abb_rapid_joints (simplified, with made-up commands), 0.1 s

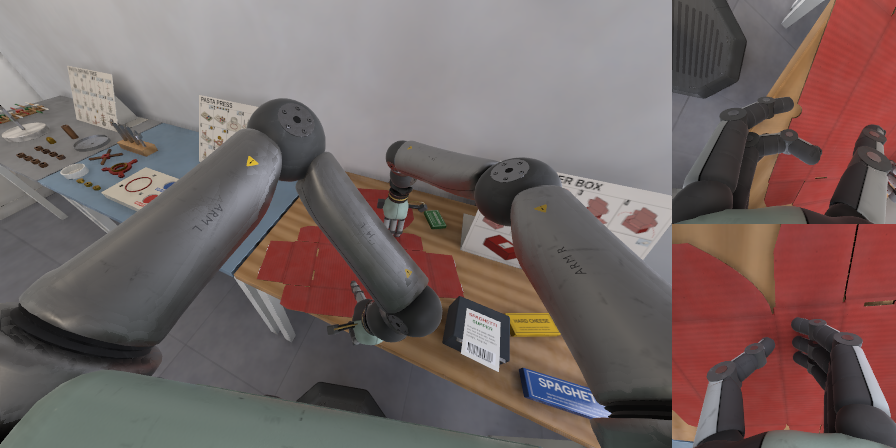R joints 92 0 -126 43 -65 27 -45, 680 -104 28, 0 0 -100, -100 -4 0, 20, tips 0 -20 145, 23 17 147, 0 17 147, -23 17 147. L joints 104 -16 -120 117 -70 -8 57, 338 -22 27, 24 16 -96, 92 26 28, 59, tips 0 98 131, 23 1 140, 0 22 97, -23 1 140. Torso joints 695. Base. Camera 134 10 639, 66 9 -75, 14 -99 0
T_ROB_R: MoveAbsJ [92.0,0.3,-126.3,42.7,-65.1,27.1,-44.7], v10, fine, tool0;
T_ROB_R: g_MoveTo 19.7;
T_ROB_R: Set_thumb [0.0,-20.0,144.8];
T_ROB_R: Set_index [23.0,17.4,146.8];
T_ROB_R: Set_middle [0.0,17.4,146.8];
T_ROB_R: Set_ring [-23.0,17.4,146.8];
T_ROB_L: MoveAbsJ [103.9,-16.2,-120.1,117.4,-70.2,-7.7,57.3], v10, fine, tool0;
T_ROB_L: g_MoveTo 58.7;
T_ROB_L: Set_thumb [0.0,98.0,131.0];
T_ROB_L: Set_index [23.0,0.8,140.4];
T_ROB_L: Set_middle [0.0,21.6,97.5];
T_ROB_L: Set_ring [-23.0,0.8,140.4];
Set_torso [694.7];
Set_base [0.0,0.0,0.0];

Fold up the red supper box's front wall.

T_ROB_R: MoveAbsJ [90.3,-0.7,-127.2,40.5,-64.0,27.4,-45.0], v100, fine, tool0;
T_ROB_R: g_MoveTo 20.0;
T_ROB_R: Set_thumb [0.0,-19.6,144.2];
T_ROB_R: Set_index [23.0,17.8,146.9];
T_ROB_R: Set_middle [0.0,17.8,146.9];
T_ROB_R: Set_ring [-23.0,17.8,146.9];
T_ROB_L: MoveAbsJ [103.9,-16.2,-120.2,117.2,-70.2,-7.7,57.1], v10, fine, tool0;
T_ROB_L: g_MoveTo 58.5;
T_ROB_L: Set_thumb [0.0,97.5,131.5];
T_ROB_L: Set_index [23.0,0.4,140.6];
T_ROB_L: Set_middle [0.0,21.5,97.4];
T_ROB_L: Set_ring [-23.0,0.4,140.6];
Set_base [-0.1,0.1,0.0];
